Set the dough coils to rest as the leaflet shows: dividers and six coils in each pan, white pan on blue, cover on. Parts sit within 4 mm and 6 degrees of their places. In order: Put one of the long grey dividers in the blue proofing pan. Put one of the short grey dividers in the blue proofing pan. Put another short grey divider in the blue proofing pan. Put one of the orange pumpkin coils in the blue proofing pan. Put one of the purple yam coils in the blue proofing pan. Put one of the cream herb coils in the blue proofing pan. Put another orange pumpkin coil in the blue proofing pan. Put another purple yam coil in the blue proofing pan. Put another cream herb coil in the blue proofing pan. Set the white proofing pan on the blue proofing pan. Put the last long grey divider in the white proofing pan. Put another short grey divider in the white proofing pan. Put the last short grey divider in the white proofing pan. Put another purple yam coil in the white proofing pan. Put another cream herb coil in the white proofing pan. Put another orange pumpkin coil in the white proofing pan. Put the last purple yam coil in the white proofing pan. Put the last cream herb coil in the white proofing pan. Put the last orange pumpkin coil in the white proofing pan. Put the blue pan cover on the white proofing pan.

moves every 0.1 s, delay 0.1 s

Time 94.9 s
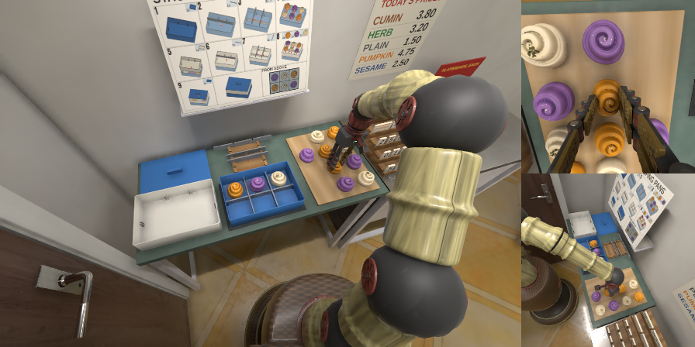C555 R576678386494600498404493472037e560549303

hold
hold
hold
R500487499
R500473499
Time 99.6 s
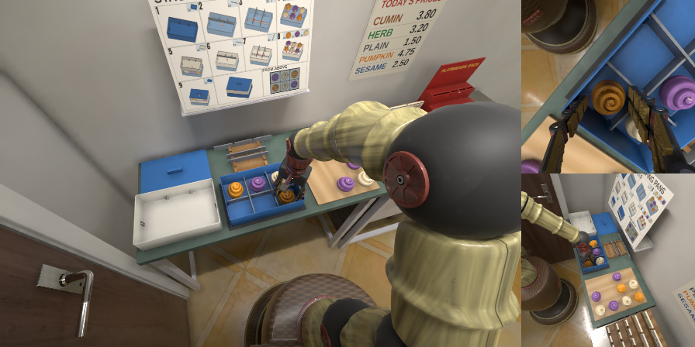C555 R524679350496600502412495547069e541536274

R501488499
R501486499
R501485499
R501486499
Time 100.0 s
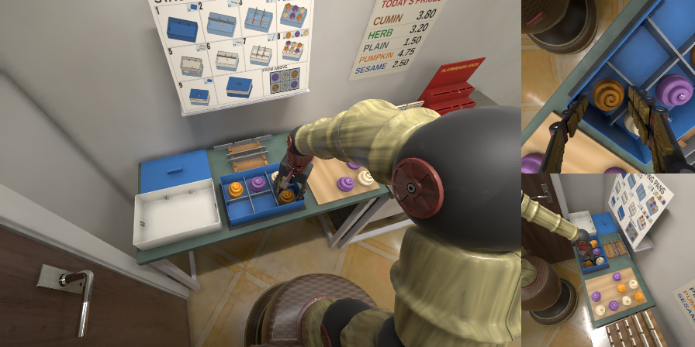C555 R524674350496600502412495547069e542535272

R501490499
hold
hold
hold
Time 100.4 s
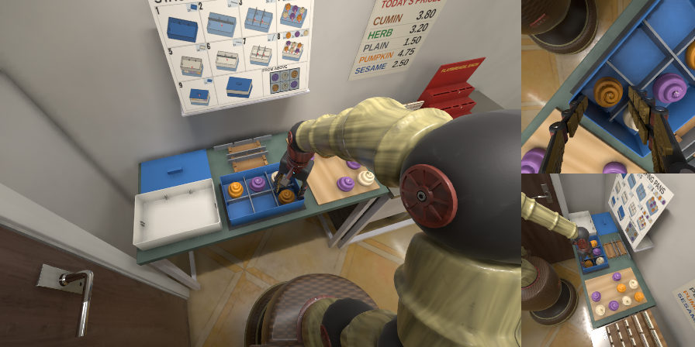C555 R524671350496600502412495547069e542534270

R502488499
R506477500
R520474504
R536480508500499500500
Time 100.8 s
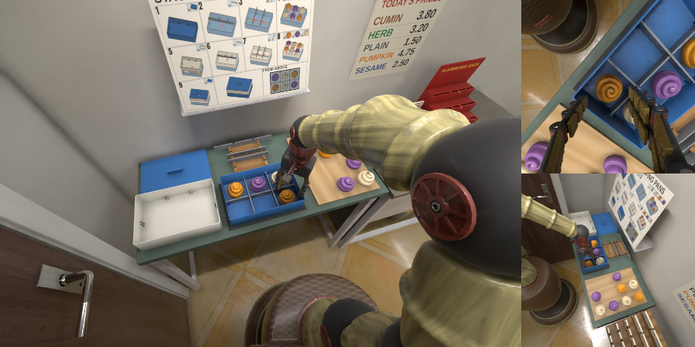C555 R526665350496600503412495547069e543533267

R548490512500498501500
R554500513500498501500
R556507513500498500500
R556509513500497499500
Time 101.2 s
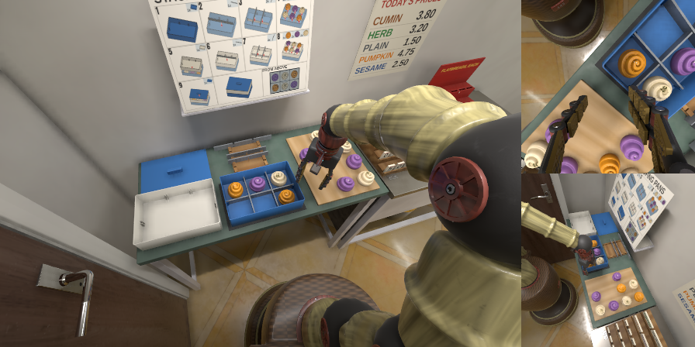C555 R546663356494600502411493545069e547533268

R555510513
R554511513501498499500
R551511512501498500500
R547509510501498500500
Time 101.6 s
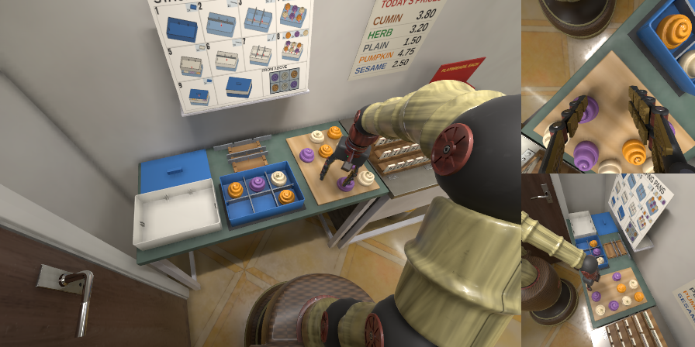C555 R569668361493600502409493542069e553536277

R536507508
R524504505
R512502502
hold
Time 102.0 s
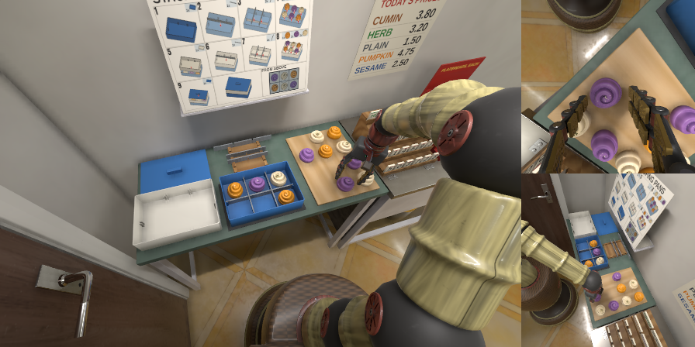C555 R582671364492600502409492540069e559539283

hold
hold
hold
hold
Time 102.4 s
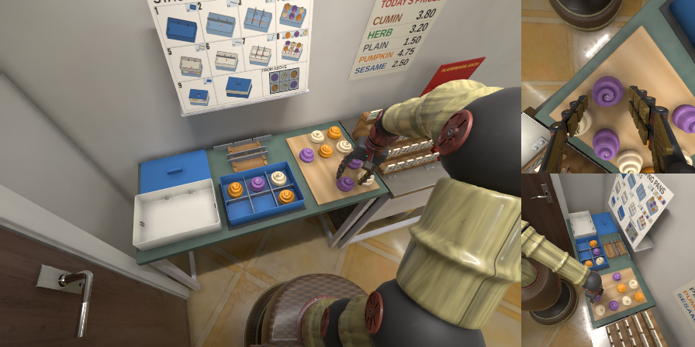C555 R583671365493600503409492540069e560539283

R499498500
hold
R499499499
hold
hold
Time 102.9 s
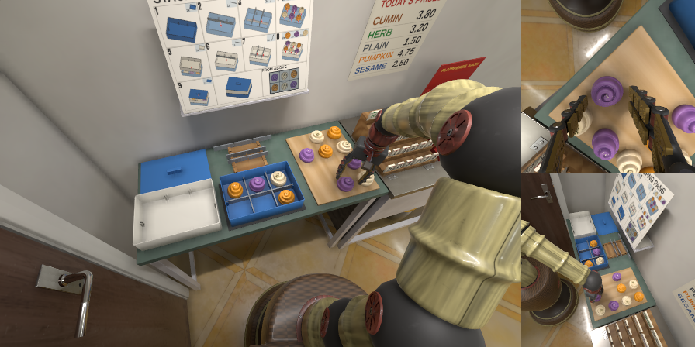C555 R582671365493600503409493540069e560539283

R500505499500499500500
R500513499500499499500
R499516499500499499500
R499514500
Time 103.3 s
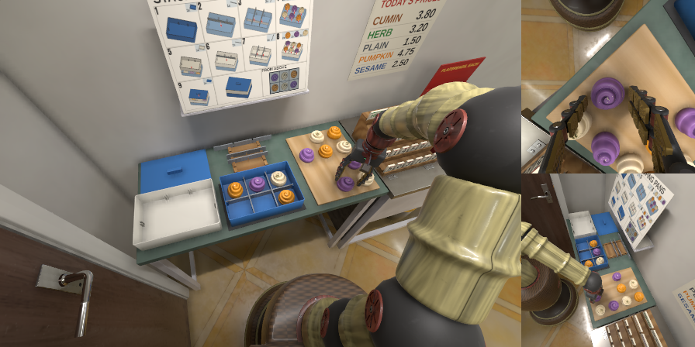C555 R582675365494600502408493539069e560540285

R499507499
hold
R500498499501500500500
R500498499501500500467
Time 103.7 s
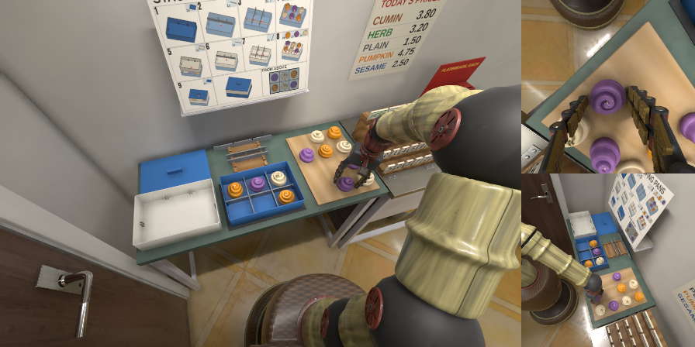C555 R582678365494600503408493539069e560541287

hold
hold
hold
hold
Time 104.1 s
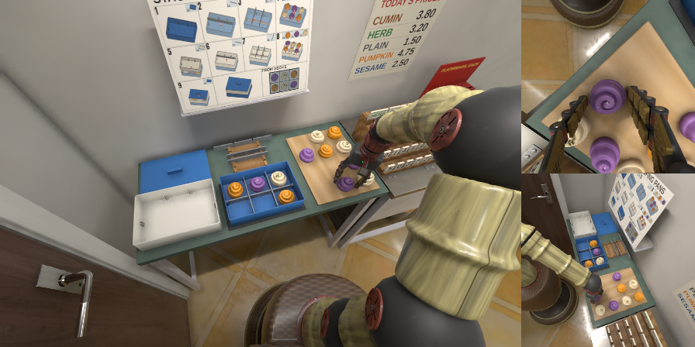C555 R582678365494600503408493539067e560541287

hold
hold
hold
hold
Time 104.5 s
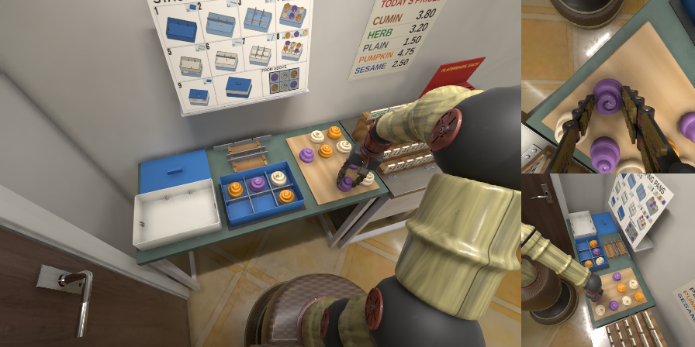C555 R582678365494600503408493539042e560541287

R500499499500500500494
hold
hold
hold
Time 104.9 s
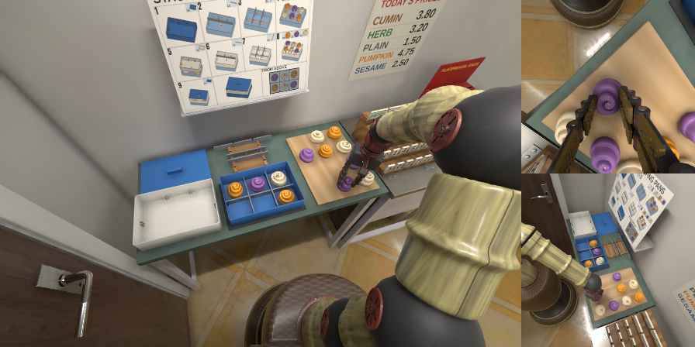C555 R582678365494600503408493539036e560541287

R500499499500500500490
R500499499500500500490
R500499499500500500504
R500499499500500500506
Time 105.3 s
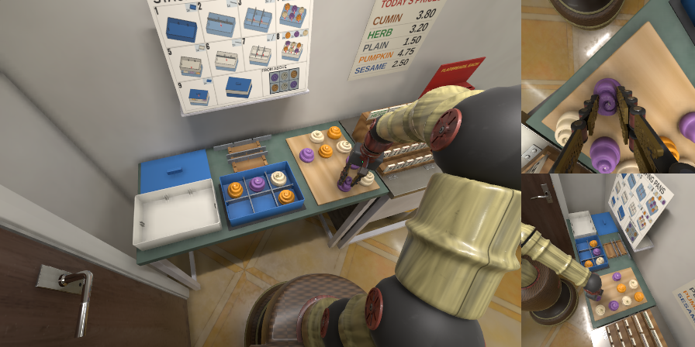C555 R582678365494600503408493539029e561541287

hold
hold
hold
hold
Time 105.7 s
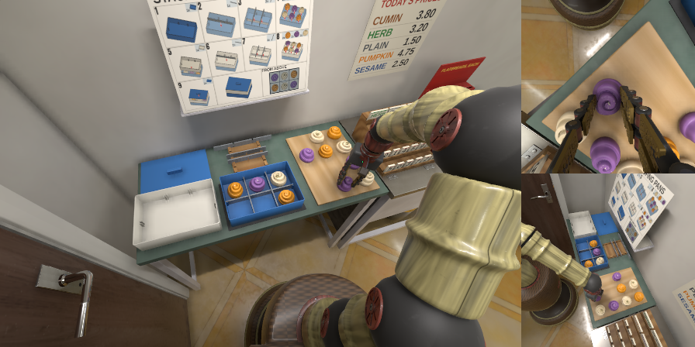C555 R582678365494600503408493539038e561541287

hold
hold
R499499500500500500497
hold
R500499499
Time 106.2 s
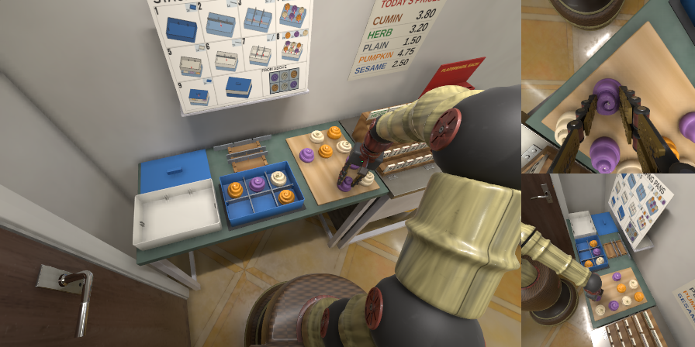C555 R582678365494600503408493539036e561541287

hold
hold
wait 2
R500486499
R499473499
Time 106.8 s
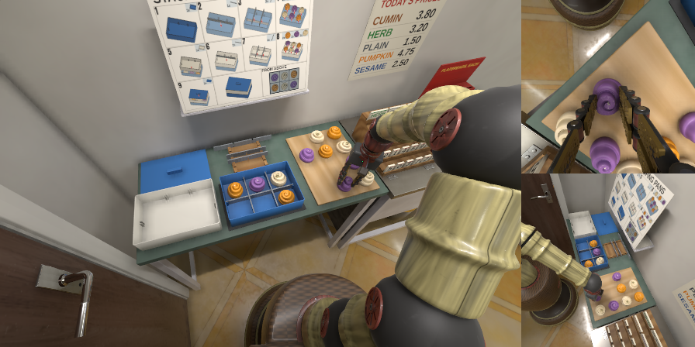C555 R582678365494600503408493539036e561541287

R495461498
R487458495
R470468492500501500500
R452484487
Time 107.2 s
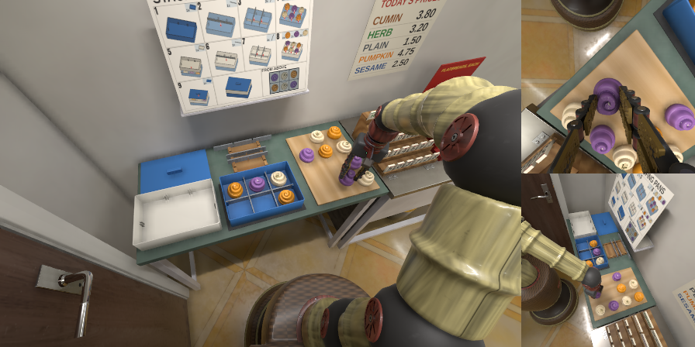C555 R580664364494600503408493539036e557536279

R443495484
R441498484500501501500
R441500483
R441500483500501501500
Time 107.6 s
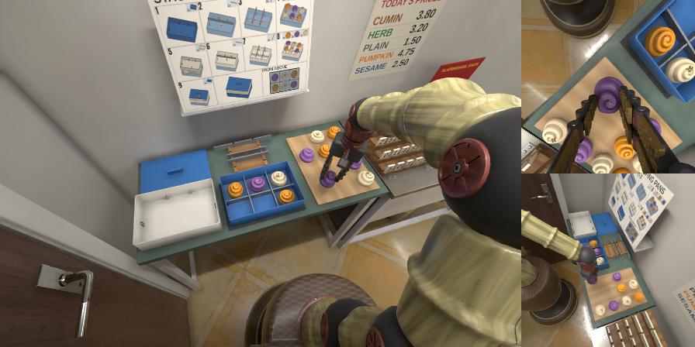C555 R558660359495600503409494541036e550533269

R442500483499501501500
R442501483
R441501484500501502500
R441501484500502502500
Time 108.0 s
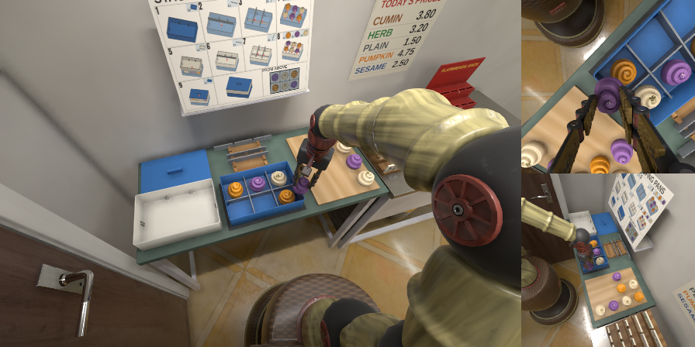C555 R533661352495600503409495542036e545532264

R444500484
R450500485
R461499488
R474499492500501502500
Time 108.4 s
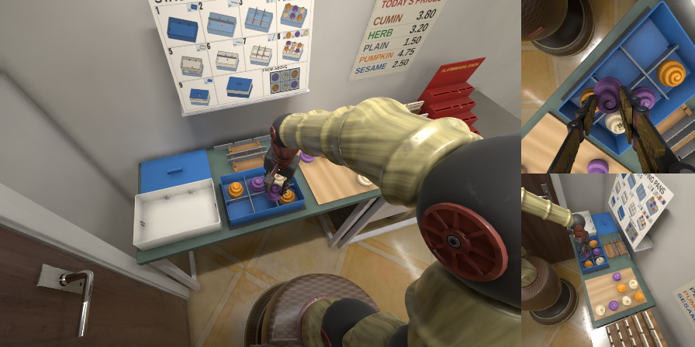C555 R510662346495600503410494543036e541532262

R487499495
hold
hold
hold
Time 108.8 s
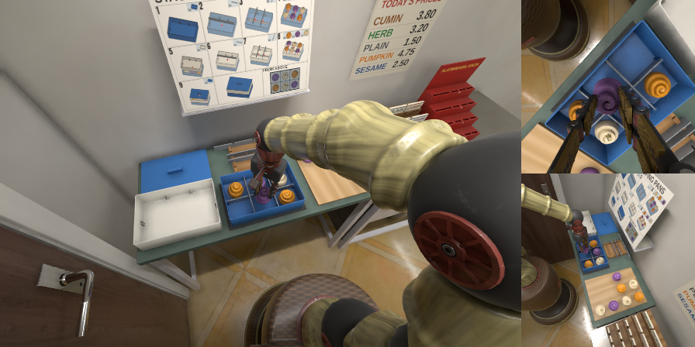C555 R503662343494600504411493544036e540532262

hold
hold
hold
R502498499
hold
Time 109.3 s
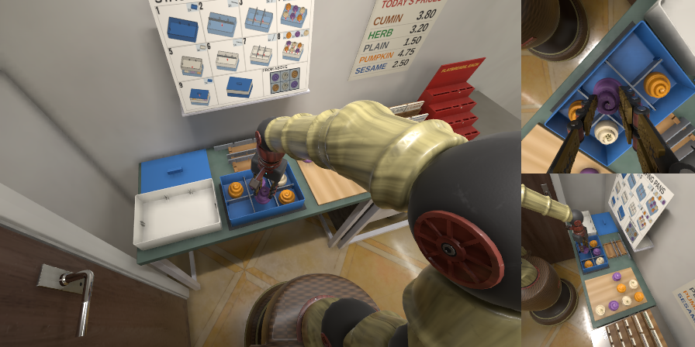C555 R502662343494600503411493544036e540532262

hold
hold
hold
hold
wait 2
